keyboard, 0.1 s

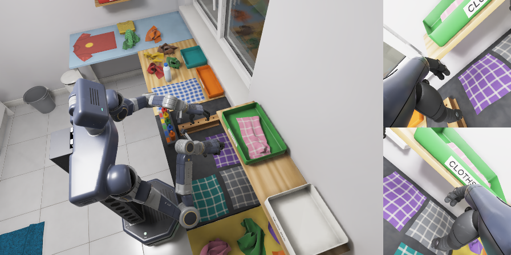R 54 1018 544, 18 98 6, 89 -19 41, 77, tips 15 1 125, 23 93 126, 7 93 125, -10 40 66, -22 39 59. L -9 1018 750, 18 98 5, -97 19 -17, 72, tips 15 -3 125, 24 -90 125, 6 -90 126, -10 -40 66, -22 -39 59. Base. Camera 1338, -5 82 57, 100 6 0

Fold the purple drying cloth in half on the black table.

R> a3 f23 w5 z3 thumb 0 -1 0 L> a1 f23 w3 z5 thumb 1 2 0 index 0 -2 0 middle 0 -1 0
